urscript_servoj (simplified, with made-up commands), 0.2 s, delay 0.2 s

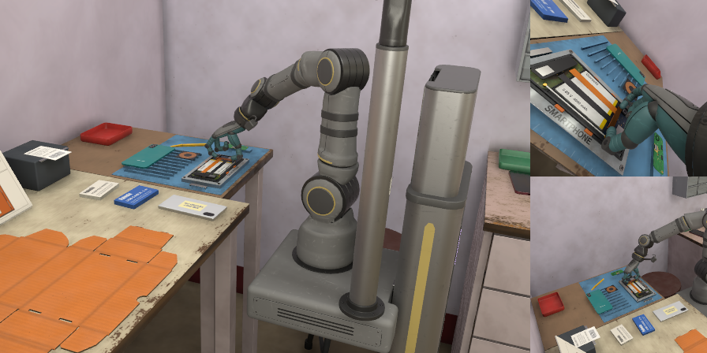R joints 7 -6 -32 123 35 39 -63, 394 -173 17, -1 4 -100, 100 2 -1, 25, tips 13 13 91, 14 64 92, 5 37 56. Torso joints 340. Base. Camera -214 1134 581, 32 -86 -39, -93 -36 3
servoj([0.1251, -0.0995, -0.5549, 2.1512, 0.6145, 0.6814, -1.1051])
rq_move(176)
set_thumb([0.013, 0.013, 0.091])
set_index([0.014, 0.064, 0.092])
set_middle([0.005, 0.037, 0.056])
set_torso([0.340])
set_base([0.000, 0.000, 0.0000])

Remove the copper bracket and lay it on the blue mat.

servoj([0.1267, -0.1079, -0.5509, 2.1447, 0.5982, 0.6903, -1.0877])
rq_move(224)
set_thumb([0.014, 0.021, 0.089])
set_index([0.015, 0.055, 0.089])
set_middle([0.005, 0.037, 0.054])
